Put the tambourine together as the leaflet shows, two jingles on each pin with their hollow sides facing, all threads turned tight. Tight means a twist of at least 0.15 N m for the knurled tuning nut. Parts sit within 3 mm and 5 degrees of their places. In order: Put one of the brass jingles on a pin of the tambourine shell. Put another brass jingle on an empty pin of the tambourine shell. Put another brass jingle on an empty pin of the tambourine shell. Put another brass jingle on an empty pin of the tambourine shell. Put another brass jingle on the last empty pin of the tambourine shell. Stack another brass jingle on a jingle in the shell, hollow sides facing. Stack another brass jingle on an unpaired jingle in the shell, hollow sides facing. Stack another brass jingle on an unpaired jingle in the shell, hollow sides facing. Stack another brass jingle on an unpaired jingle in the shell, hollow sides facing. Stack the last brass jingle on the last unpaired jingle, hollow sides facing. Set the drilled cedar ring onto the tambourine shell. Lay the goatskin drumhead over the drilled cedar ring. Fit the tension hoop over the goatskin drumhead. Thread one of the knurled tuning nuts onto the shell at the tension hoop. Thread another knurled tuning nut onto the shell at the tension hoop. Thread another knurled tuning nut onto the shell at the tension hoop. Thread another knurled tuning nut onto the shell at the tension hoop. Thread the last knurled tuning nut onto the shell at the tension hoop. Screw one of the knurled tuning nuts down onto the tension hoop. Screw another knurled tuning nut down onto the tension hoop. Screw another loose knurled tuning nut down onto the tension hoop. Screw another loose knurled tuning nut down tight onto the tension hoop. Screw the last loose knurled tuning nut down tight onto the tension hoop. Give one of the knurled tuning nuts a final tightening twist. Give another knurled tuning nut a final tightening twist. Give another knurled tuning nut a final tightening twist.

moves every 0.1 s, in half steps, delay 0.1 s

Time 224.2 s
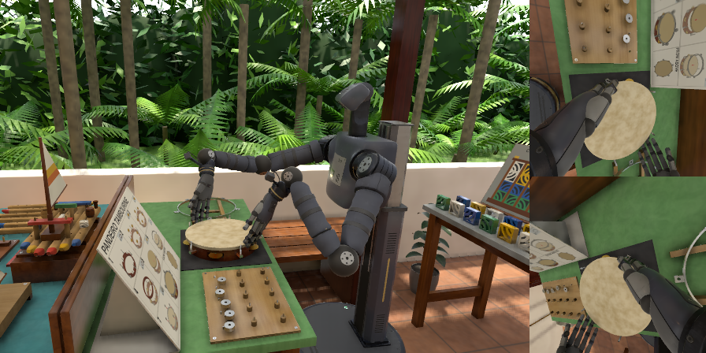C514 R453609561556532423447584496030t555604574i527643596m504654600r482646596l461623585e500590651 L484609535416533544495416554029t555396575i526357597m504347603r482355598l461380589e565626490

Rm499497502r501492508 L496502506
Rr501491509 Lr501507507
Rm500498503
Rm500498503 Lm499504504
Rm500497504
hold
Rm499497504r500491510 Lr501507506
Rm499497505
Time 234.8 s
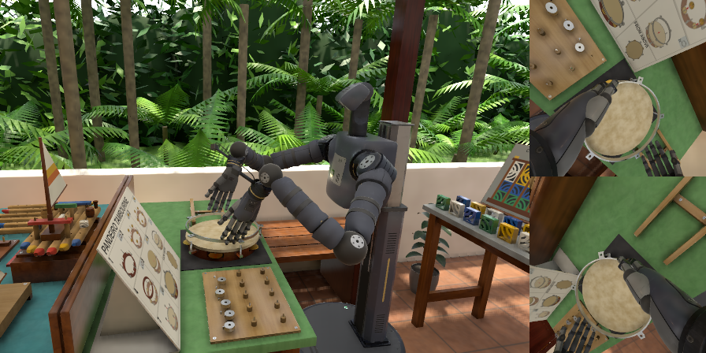C514 R464603564507539408452582531030t555604574i527643596m504654602r482645597l461623585e503594668 L475603528453539579522418553029t555396575i526357597m504347602r482356598l460379588e564607474

R504508492m499491509 L500508508m500506506l500501501
R504506492m499489511 L500506508r501506506l500498497
R504506492m499490510 L500506510r500506507
R504506492m499492508 L500506510m500506506
R506506492 L498506510r500505506
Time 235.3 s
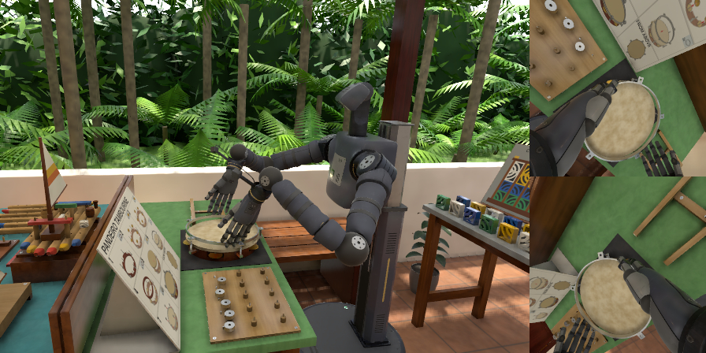C514 R463606564507539408452582531029t555604574i527643596m504653603r482645598l461623585e504595668 L475606528453539579522418553029t555396575i526357597m504347602r482355598l461380588e565608474

R506506490m499493507 L498506510m500506507
R504506490m499493506 L500506510
R504506490m499494505 L500506510m500505506r500505505
R506506492m499494506 L500506508
R506504492
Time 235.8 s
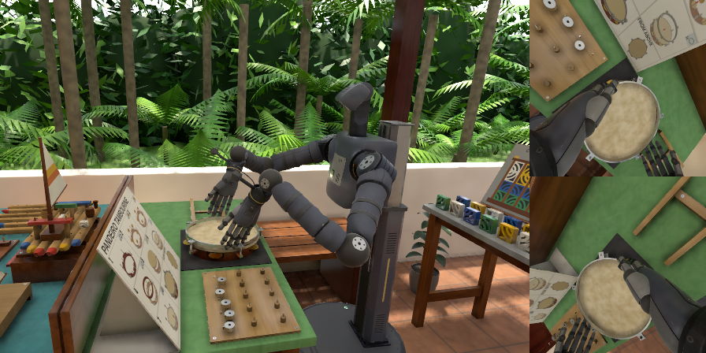C514 R463607564507539408452582531030t555604574i527643596m504653602r482645597l461623585e504596668 L475607528453539579522418553030t555396575i526357597m504347602r482355598l461379588e566608474

R504502492m499493507
Rm499494506r501496504 Lm500505505
hold
Rm499494506
hold
Rm499494507
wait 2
R504500498 L500500502
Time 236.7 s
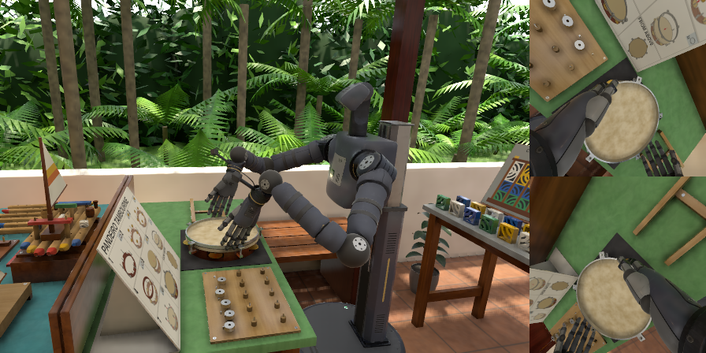C514 R464608564507539408452582531030t555604574i527643596m504653602r483645597l461623585e505597668 L475608528453539579522418553030t555396575i526357597m504347602r482355597l461379588e566609474

R502500506m499494506 L502500496
R497500512494498498500e505500518 L504500490m501505505r501505505
R495496514 L507496486504502500500
R497484512m500498502 L505484488r501502502
R500470508m500499501r499503497 L502470492m500497497r500498498
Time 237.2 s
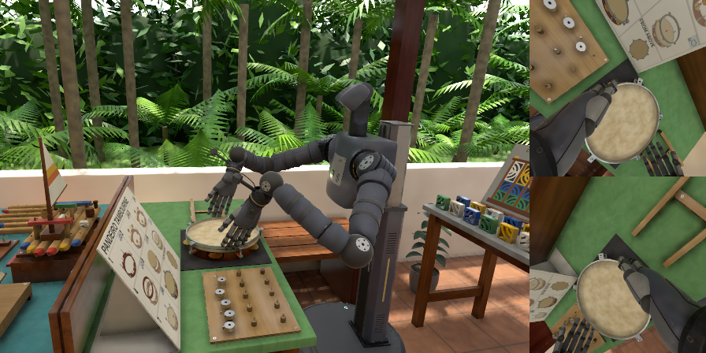C514 R463608566508537407452583529028t555604574i527643596m503649607r483641601l461623585e505596671 L476608526454538580523417552027t555396575i526357597m505351606r483360602l461379588e568608473

R498450504m501504496 L502450498m500495495r499496496
R498436504m501505495r499503497 L502434498r499496496
R497432514 L505432486
R493440526m500502498 L507440474
R491456532 L509454470
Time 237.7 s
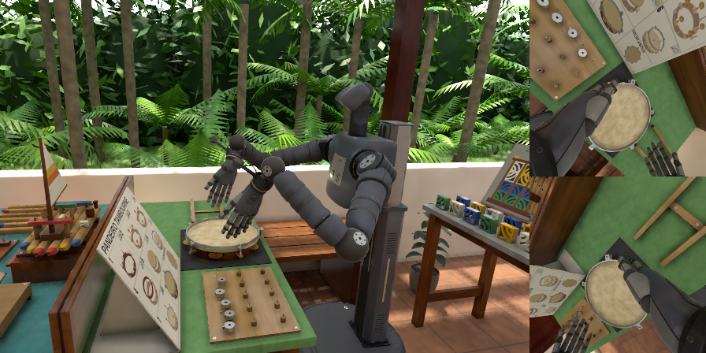C514 R462594568508536407453583528030t555604574i527643596m504653603r482645598l461623585e503590671 L476594524454537581523417551029t555396575i526357597m505347602r482356598l461379588e564603472

R491472530 L509470470
R493486518 L507486482
L502496494
hold
hold
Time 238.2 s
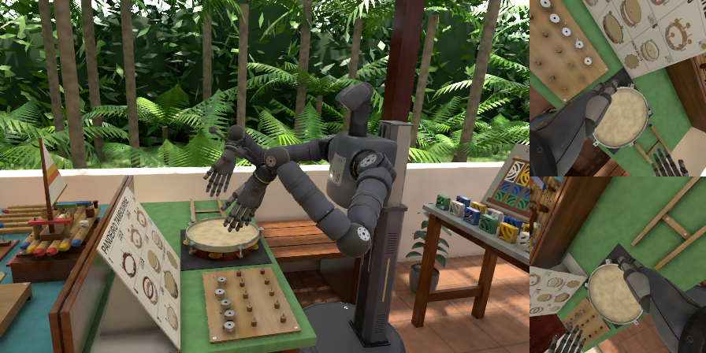C514 R461587574508536407453584528030t555604574i527643596m504654602r482645597l461623585e503587673 L478587518454537581523417551030t555396575i526357597m505347602r482356598l461379588e564599469

hold
Lt510507504i500504505m500502502r500501501
Lt523532520i499515516m500513511r501520514l500506505
Lt514562538i498525521m501527519r504571519l505540517
Lt479584544i498531520m501536517r507597485l515573499
Lt442584529m501529511r506575454l516568468
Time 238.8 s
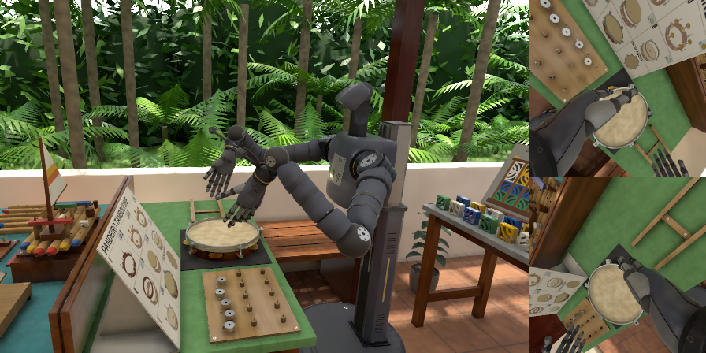C514 R461587574508536407453583528030t555604574i527643596m504654602r482645597l461623585e503587673 L478587518454537581523417551053t576441604i525378616m505368618r485408619l466407605e564599469

Lt448555510i499510504m501519504r504530456l505536457
Lt473527499l505508475
Lt490510497r500501493l503500490
Ri500500501 Lt494504499r500500495l502500495
Rt510493504i500495506m500498502r500498502 Ll502500497
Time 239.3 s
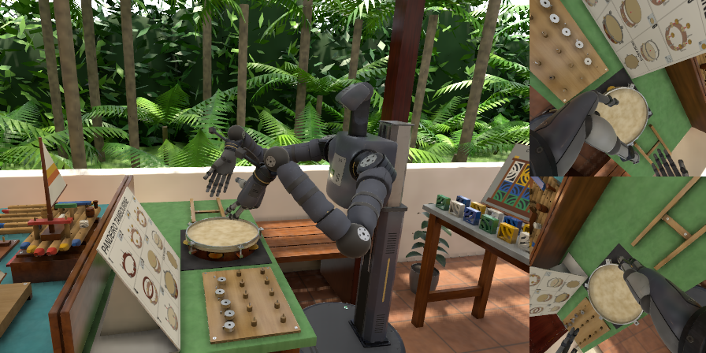C514 R461587574508536407453583528030t555604574i527643596m504654602r482645597l461623585e503587673 L478587518454537581523417551096t519511623i523398626m507393625r490461569l477461562e564599469

Rt523468520i499484516m501488510r501480515l500492507 Lr500499498
Rt514438538i498475521m502473519r504429519l505460519
Rt479416545i497469520m502462518r507403484l515426501
Rt441416529i498478512m501470512r506426450l517430468
Ri499488505m500482504l505460460
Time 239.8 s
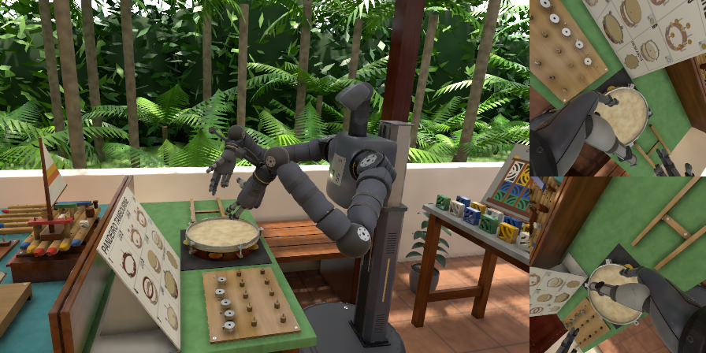C514 R461587574508536407453583528071t561529620i524612622m506618623r488553602l473560598e503587673 L478587518454537581523417551096t515513623i523398626m507394625r490460566l479461560e564599469

Rt473472498m500492501l506493475
Rt490490497r500500495l504501491
R500500502500498502500t494505500i500498500m500495500l502501496 L500500500498500500500t500494502i501502500m500505501
R498504508500492506500t495516501i500491500m500488500 L500498500488504497500t500486502i501510500m500513501
R495506514499482512500t498515501m500488500 L498496502474510493500t500487501m500512500
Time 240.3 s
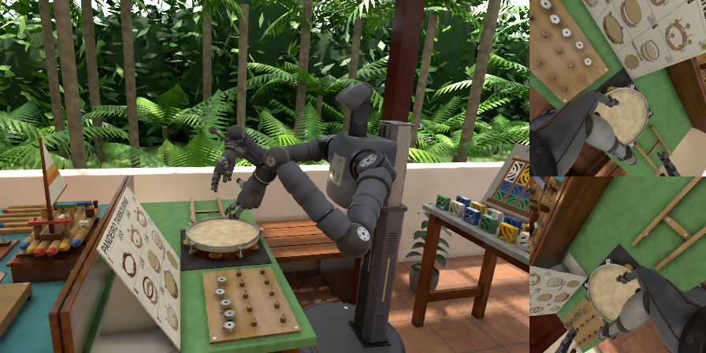C514 R461587574509536407451583527093t516493624i523599627m506604625r490540567l479539561e503587673 L478587518455539580523418552095t515509624i524401627m506397626r490460566l479461560e564599469

R491508524499470522500t500512500i501494498m500488500 L496492506459516488500t500490499i500505498m500511499e456446502
R489512532499458528500t500512500i501493499m500488500 L496492508445520483500t500492499i500507499m500511499e452418498
R488514535501454532500t500513500i500489500m500488500 L496490508439522481500t500488500i500511500m500512500e450402502
R488514535500452534500t500512500i500488500m500488500 L496492506437522481500t500486500i500512500m500512500e451400510
R488514534500452534500t500503500i500488500m500489500 L498494506435522483500t500494500i500507500m500507500e453404520
